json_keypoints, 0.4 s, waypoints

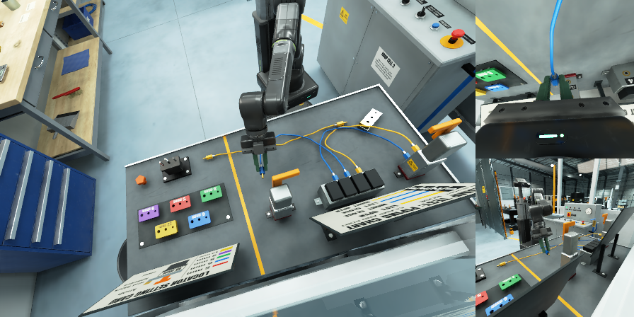R 574 -418 87, 50 -19 -84, 36 93 0, 17. Base. Camera 875 -513 789, -47 4 -88, 40 90 -17
{"arm": {"points": [514.0, -394.6, 188.1, 567.4, -434.9, 86.7, 580.7, -400.4, 86.8]}, "base": [0.0, 0.0, 0.000]}

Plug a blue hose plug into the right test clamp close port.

{"arm": {"points": [557.2, -397.4, 154.1, 618.8, -417.6, 52.6, 622.0, -397.8, 52.6]}, "base": [0.1, 0.0, 0.000]}
